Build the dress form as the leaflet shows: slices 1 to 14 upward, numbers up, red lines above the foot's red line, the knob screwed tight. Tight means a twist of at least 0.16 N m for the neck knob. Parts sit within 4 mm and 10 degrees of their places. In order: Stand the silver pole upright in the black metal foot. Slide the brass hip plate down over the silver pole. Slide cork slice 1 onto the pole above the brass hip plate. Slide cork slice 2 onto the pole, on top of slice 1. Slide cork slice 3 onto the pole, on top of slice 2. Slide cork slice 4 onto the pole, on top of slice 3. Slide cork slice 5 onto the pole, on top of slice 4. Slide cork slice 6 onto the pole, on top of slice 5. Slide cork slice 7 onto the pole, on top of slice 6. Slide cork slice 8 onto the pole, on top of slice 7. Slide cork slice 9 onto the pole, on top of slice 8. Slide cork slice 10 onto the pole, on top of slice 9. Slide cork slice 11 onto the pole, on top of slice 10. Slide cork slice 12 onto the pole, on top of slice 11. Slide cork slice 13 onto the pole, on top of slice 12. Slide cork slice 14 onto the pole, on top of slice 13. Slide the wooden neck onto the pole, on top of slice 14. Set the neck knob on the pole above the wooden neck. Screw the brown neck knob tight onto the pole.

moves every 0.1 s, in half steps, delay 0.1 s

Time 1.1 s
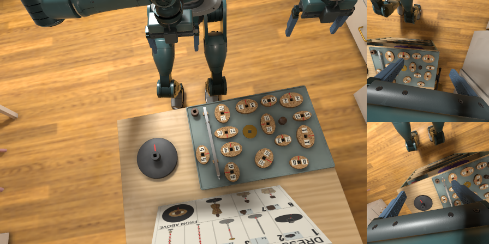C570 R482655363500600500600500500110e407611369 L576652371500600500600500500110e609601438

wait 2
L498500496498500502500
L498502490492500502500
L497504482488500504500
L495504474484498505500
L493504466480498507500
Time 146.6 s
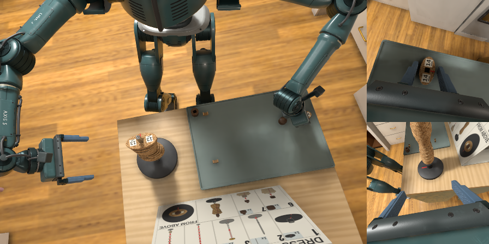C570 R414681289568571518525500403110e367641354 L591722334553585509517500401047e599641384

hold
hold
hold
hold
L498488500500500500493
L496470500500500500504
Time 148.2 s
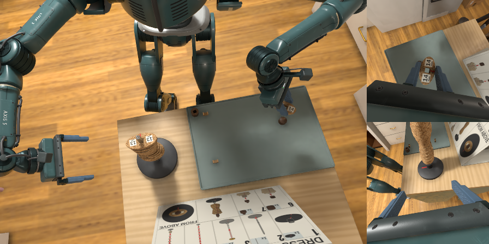C570 R414681289568571518525500403110e367642354 L561681325546584471449499414035e598631383

L393438469500582502500e485466479
L391440468500582500500e483466477
L389444468500582500500
L389448468500584502500
L389450468500584502500
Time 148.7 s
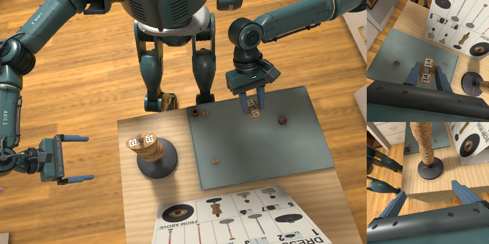C570 R414681289568571518525500403110e367642354 L532664317514584447403500475035e593622376

L387454468500582502500
L385458468500582500500e463478457
L383460466500582500500e456480451
L381462466500582502500e444488440
L379468466500584502500e432496432
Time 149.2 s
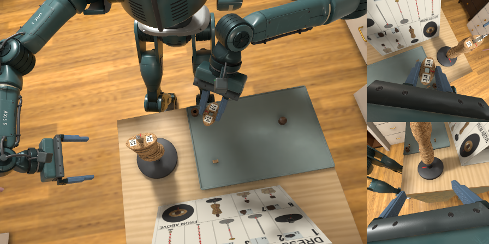C570 R414681289568571518525500403110e367642354 L501651309473584452413500550035e583617365

L377474466500582502500
L375482466500578502500
L383490468500564500500
L399500473500544500500
L423508477498524500500
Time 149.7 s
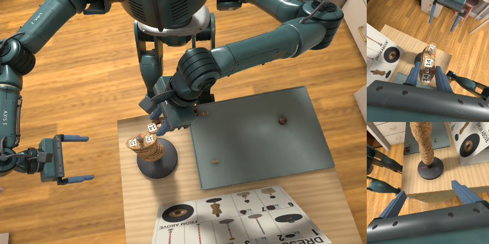C570 R414681289568571518525500403110e367641354 L468644301448583483468499595035e560617346

L448512484498510502500
L470510491
L488506496
hold
hold
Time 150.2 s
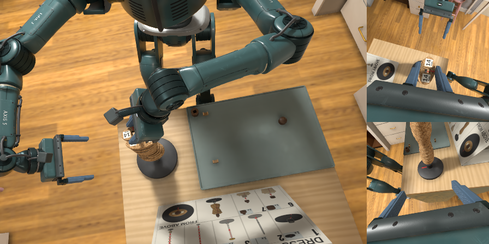C570 R414681289568571518525500403110e367641354 L455646297445583488479500598035e547619340

hold
L502506498
L502512498500500498500
L502524498
L500534500
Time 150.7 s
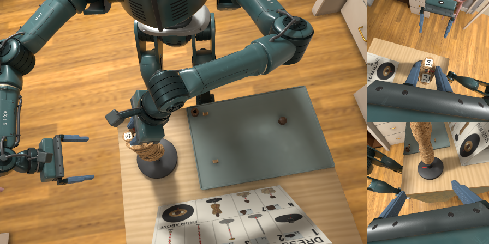C570 R414681289568571518525500403110e367641354 L455648297446583488478500598035e547619340

L502544500
L502548500
L500544500
L500532500
L500516500
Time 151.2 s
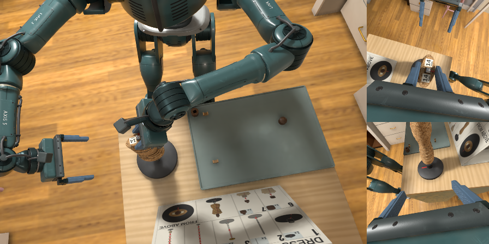C570 R414681289568571518525500403110e367641354 L455659297446583488478500598035e549625340

hold
hold
L500500500500500500510
L500500500500500500509
hold
hold
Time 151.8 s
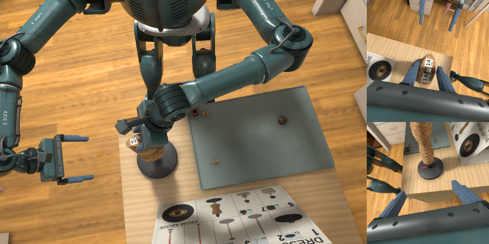C570 R414681289568571518525500403110e367641354 L455660297446583488478500598044e549626340

L506492502
L520478507
L539474521e537482517
L559486542500498500500
L570512560500496500500
